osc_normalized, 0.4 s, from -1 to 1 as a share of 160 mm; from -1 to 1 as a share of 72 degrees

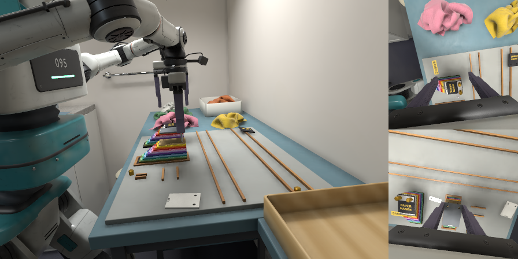R 411 133 117, -1 1 -100, 11 -99 -1, 55. L 369 360 158, 0 0 -100, 99 11 0, 96. Base. Camera 479 -587 294, -3 97 -26, 100 2 -7

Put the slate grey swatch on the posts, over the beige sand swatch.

[0.003, 0.002, -0.146, 0.000, 0.000, 0.000, 0.28, 0.000, 0.000, 0.000, 0.000, 0.000, 0.000, -0.50, 0.000, 0.000, 0.000]
